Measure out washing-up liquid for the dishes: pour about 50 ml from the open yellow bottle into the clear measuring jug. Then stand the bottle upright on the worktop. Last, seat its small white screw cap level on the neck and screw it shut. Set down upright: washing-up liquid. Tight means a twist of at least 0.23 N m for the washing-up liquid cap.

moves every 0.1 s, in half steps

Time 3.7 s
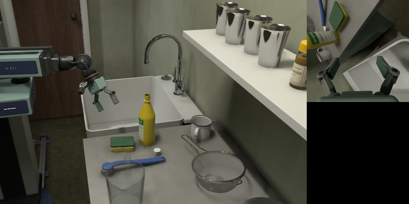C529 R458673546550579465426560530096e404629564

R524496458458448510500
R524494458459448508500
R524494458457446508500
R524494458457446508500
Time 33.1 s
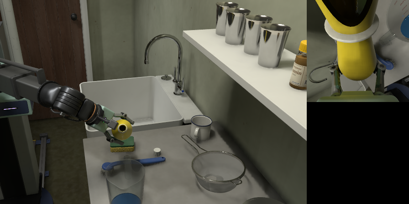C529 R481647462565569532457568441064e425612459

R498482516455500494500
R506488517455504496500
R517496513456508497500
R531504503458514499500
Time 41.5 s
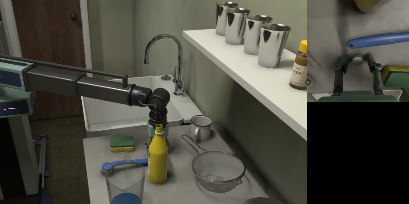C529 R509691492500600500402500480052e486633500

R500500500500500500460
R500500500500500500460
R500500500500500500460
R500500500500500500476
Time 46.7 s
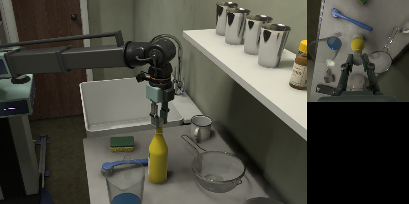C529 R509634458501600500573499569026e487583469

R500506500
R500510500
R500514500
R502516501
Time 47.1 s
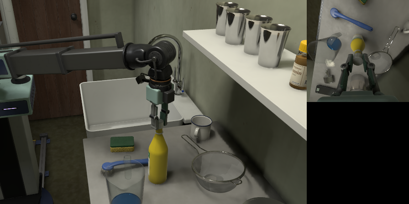C529 R509636458501600500573499569026e487584469

R502516501
R500514500
R500514500
R500514500
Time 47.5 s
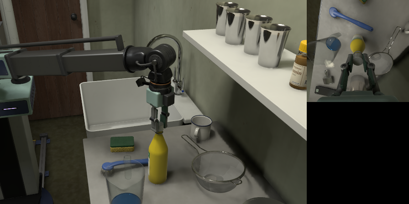C529 R509638458501600500573499569026e487586469

R500512500
hold
R500500500
hold
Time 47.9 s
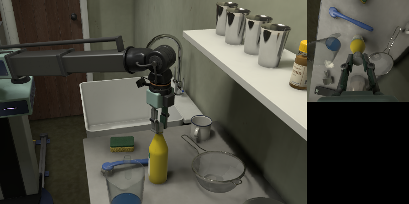C529 R509639458501600500573500569026e487587469

hold
hold
hold
hold
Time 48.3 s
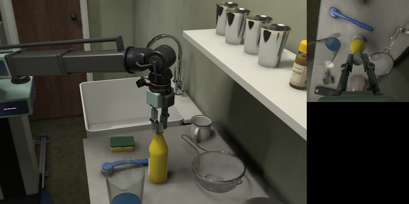C529 R509639458501600500573500569026e487587469

R500502500500514500500
R500508500500546500500
R500514500500578500500
R500520500500600500500
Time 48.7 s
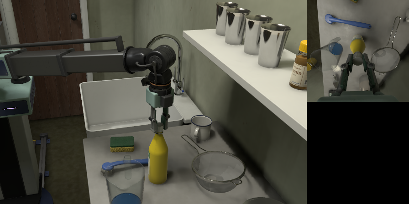C529 R509639458501600500592499539026e487587469

R500520500500608500500
R500518500502610501500
R500518500502610501500
R500516500502610501500
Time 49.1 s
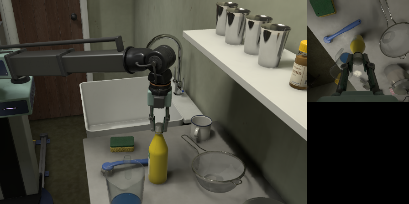C529 R509639458501600500599499484026e487588469

R500516500502612501500
R500518500502612501500
R500518500502612501500
R500516500502610501500
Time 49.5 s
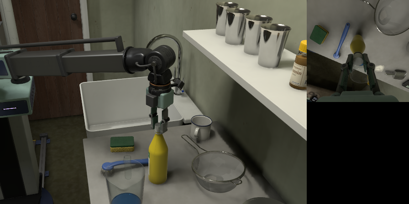C529 R509639458501600500569499427026e487588469

R502516501502610501500
R502516501502610501500
R500516500502610501500
R500514500502610501500
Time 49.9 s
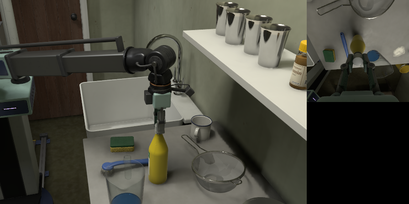C529 R509639458501600499512499401026e488588469

R500514500502612501500
R500514500502612501500
R500514500502612501500
R500514500503610499500
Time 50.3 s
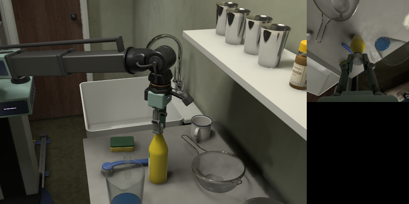C529 R509639458500600500442500418026e488588469

R500514500501610498500
R500514500501610498500
R502514501500610500500
R502514501503612499500
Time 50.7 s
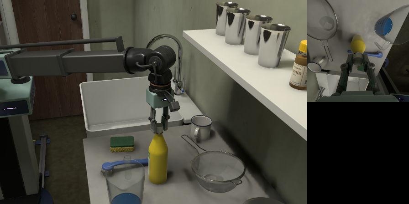C529 R509639458500600499408500461026e488588469

R502514501503612499500
R500514500501612498500
R502512501501610498500
R502512501500610500500
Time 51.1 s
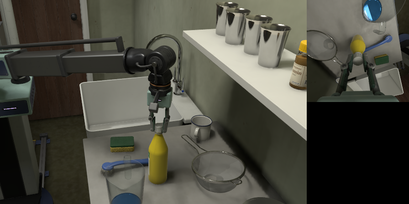C529 R509639458500600500403500525026e488588469

R503514499500610500500
R501514498501592498500
R500514500501558498500
hold
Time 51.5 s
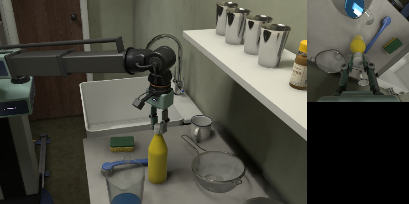C529 R509639458500600500426500567026e488588469

hold
hold
hold
R503500499
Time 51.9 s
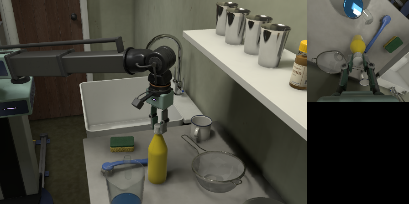C529 R509639458500600500427500568026e488588469

R504498499498500499512
hold
hold
hold
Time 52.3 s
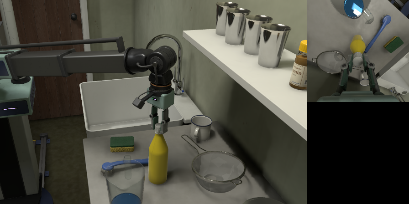C529 R509639458500600500426500568026e488588469

R500498500
hold
hold
hold
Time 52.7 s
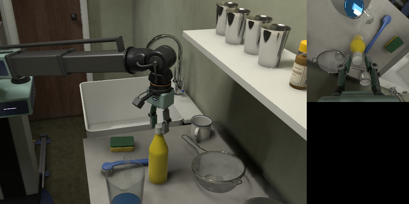C529 R509639458500600500427500568038e488587469

R500496500
R500476500
R498456499
R498458499
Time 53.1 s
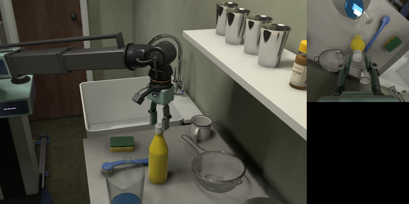C529 R509634458500600500427501568038e487583469

hold
hold
hold
R500500500500500500479
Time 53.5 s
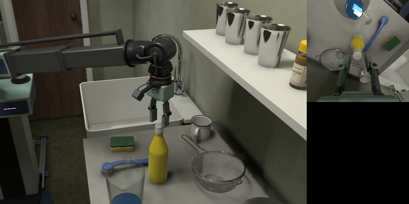C529 R509633458500600500427501568038e487582469

hold
hold
hold
R500506500
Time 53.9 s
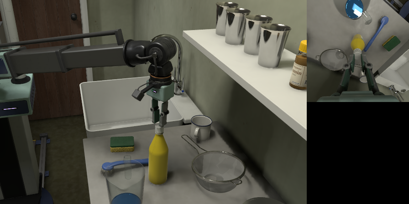C529 R509633458500600500427501568017e487582469

R500514500
R500524500
R500528500
R500528500
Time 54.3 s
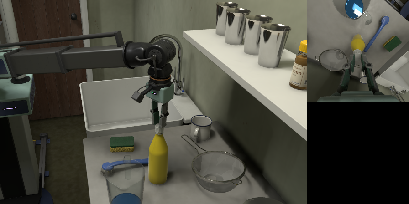C529 R509634458501600499427501568018e487584469

hold
hold
hold
R502536501
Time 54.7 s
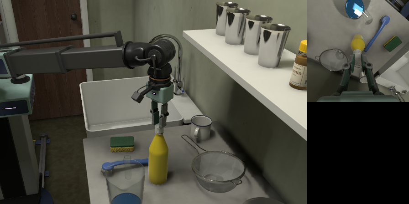C529 R509634458501600499427502568018e487584469

R502544501501504503500
R502546501501522503500
R503546499503544503500
R503546499504560501500
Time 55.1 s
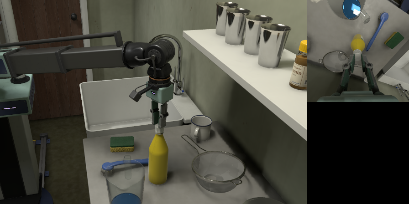C529 R509635458502600499437502578019e487584469

R503546499504566501500
R503546499503554503500
R503546499503542503500
R503546499503530503500
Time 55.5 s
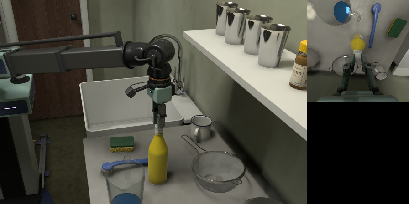C529 R509635458502600499462502593018e487584469

R503546499503526503500
R504546499503524503500
R504546499503524503500
R504546499504526501500
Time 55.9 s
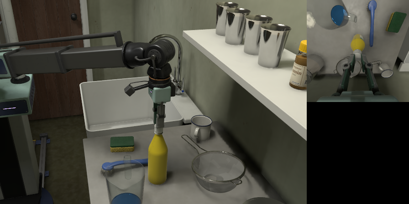C529 R509635458501600499475502597018e488584469

R504546499504526501500
R504546499504526501500
R504546499503524503500
R504546499503524503500
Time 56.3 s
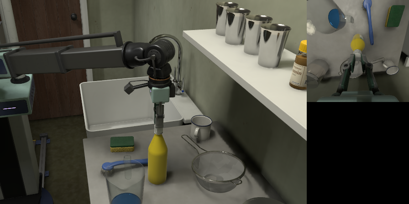C529 R509635458501600499488501599018e487584469

R504546499502524501500
hold
R505546498502510501500
hold
